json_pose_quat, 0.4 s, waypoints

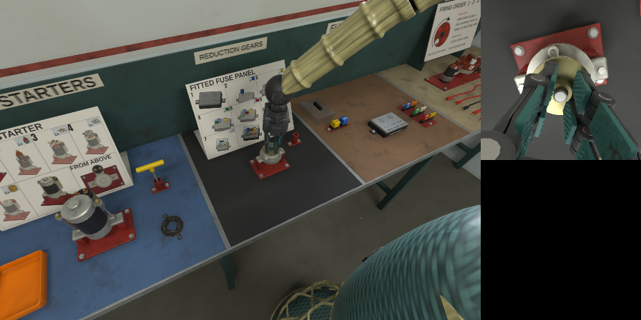R 653 -7 115, 0 0 -100, -50 -87 0, 18. Camera 174 343 730, 58 -27 -77, -43 -90 -1
{"arm": {"position": [0.653, -0.007, 0.115], "rotation": [0.002, -0.966, 0.258, 0.001], "gripper": 0.018}}

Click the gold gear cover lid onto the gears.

{"arm": {"position": [0.653, -0.007, 0.110], "rotation": [0.002, -0.966, 0.258, 0.000], "gripper": 0.000}}
